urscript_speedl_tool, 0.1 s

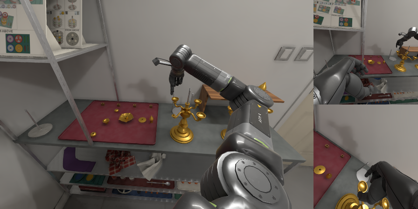R 90 299 593, -1 100 -4, 10 4 99, 30, tips 15 16 124, 15 78 126, 7 44 74, -10 40 66, -22 39 59. L -404 219 118, 65 71 26, 17 20 -97, 40, tips 15 -20 124, 21 -74 125, 4 -74 125, -12 -75 122, -27 -77 109. Base. Head -47 33. Camera 584, 1 56 83, 100 -1 0

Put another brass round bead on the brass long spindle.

speedl(in_tool([0.176, -0.128, 0.019, 0.10, 0.24, -0.40]), a=5) # right
rq_move(181) # right
set_thumb([0.000, -0.024, 0.001]) # right
set_index([-0.001, 0.016, 0.002]) # right
set_middle([0.000, 0.000, 0.000]) # right
set_ring([0.000, 0.000, 0.000]) # right
set_little([0.000, 0.000, 0.000]) # right
speedl(in_tool([-0.005, -0.002, -0.002, 0.00, 0.00, 0.00]), a=5) # left
rq_move(150) # left
set_thumb([0.000, 0.000, 0.000]) # left
set_index([0.000, 0.000, 0.000]) # left
set_middle([0.000, 0.000, 0.000]) # left
set_ring([0.000, 0.000, 0.000]) # left
set_little([0.000, 0.000, 0.000]) # left
set_base([0.000, 0.000, 0.00])
set_head([0.00, 0.00])
